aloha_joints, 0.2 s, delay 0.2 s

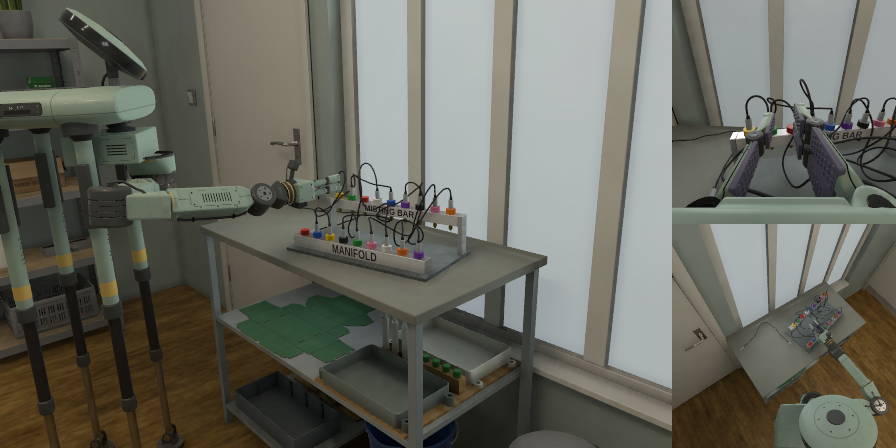R joints 95 97 -93 129 -124 -10 36, 739 -37 996, 77 63 2, 63 -77 1, 24. Torso joints 574. Base. Camera 706 -1586 1313, 3 96 -27, 100 -4 -4
[1.654, 1.689, -1.630, 2.243, -2.161, -0.173, 0.628, 0.20, 0.574, 0.000, 0.000, 0.000]

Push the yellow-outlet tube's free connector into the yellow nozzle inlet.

[1.483, 1.888, -1.810, 1.907, -2.242, -0.500, 0.842, 0.20, 0.573, 0.000, 0.000, 0.000]
